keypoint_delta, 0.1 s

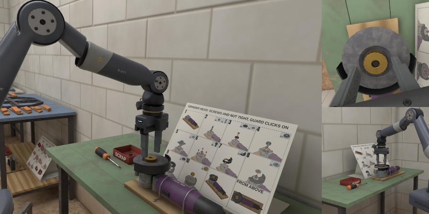R -16 277 751, 1 100 -1, 63 0 78, 50. Camera 411, 1 17 98, 100 -6 0

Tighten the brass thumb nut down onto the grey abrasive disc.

R497463497494500495505500508
